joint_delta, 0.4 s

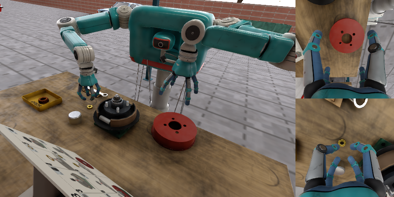R joints 58 56 -71 110 73 -80 0, 405 -240 73, -1 0 -100, 43 90 0, 33, tips 0 -26 123, 26 0 123, 0 20 121, -26 0 123. L joints 74 56 -63 125 -89 94 -58, 358 182 221, 0 0 -100, -78 -63 1, 126, tips 0 73 123, 72 0 123, 0 -72 123, -73 0 123. Torso joints 492. Base. Camera 872 271 488, -78 -33 -53, -44 89 9

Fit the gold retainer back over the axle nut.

R473485469464463541497506t500500501i501500500m500505502r500500500 L499499499499498500500500t500500500i500500501m500500501r500500501 T501 B500500500
